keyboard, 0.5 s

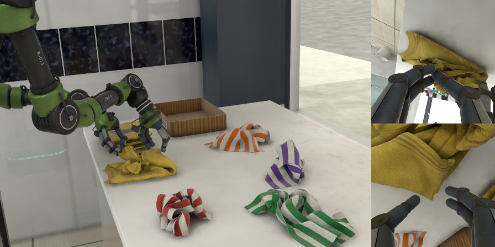R -135 583 1580, 10 97 22, -79 -6 61, 42, tips 0 -31 145, 12 29 147, -12 29 147. L -264 578 1547, 39 71 -59, 74 14 66, 0, tips 0 7 146, 12 -5 146, -12 -4 147. Base. Camera 644, -2 30 95, 100 5 0

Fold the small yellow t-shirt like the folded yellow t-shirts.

R> f12 w1 k1
